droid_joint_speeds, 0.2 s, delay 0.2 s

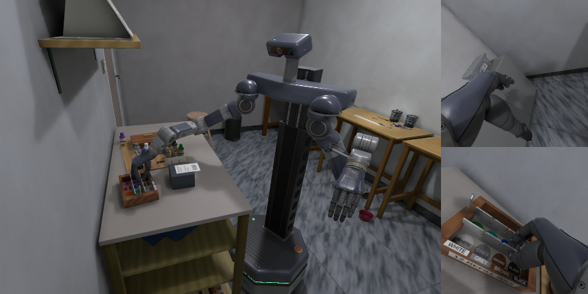R joints 49 60 -71 74 29 -61 41, 653 -334 49, 14 -2 -99, 94 -30 14, 0, tips 16 39 124, 24 54 126, 7 54 125, -10 43 56, -22 42 51. L joints 99 37 -42 129 56 -99 -5, 341 419 172, 20 4 -98, -96 -17 -20, 96, tips 15 12 123, 21 -106 124, 4 -106 125, -13 -107 122, -28 -104 102. Torso joints 519. Base. Camera 1049 589 680, -63 -64 -44, -72 69 3

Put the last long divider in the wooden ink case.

[0.00, 0.02, 0.02, 0.02, 0.02, -0.04, 0.00, 0.86, 0.000, -0.021, 0.000, 0.003, 0.017, 0.000, -0.006, 0.019, 0.000, 0.001, -0.009, 0.021, -0.003, -0.003, 0.014, 0.00, 0.00, 0.00, 0.00, 0.00, 0.00, 0.00, 0.00, 0.000, 0.000, 0.000, 0.000, 0.000, 0.000, 0.000, 0.000, 0.000, 0.000, 0.000, 0.000, 0.000, 0.000, 0.000, 0.001, 0.000, 0.000, 0.00]
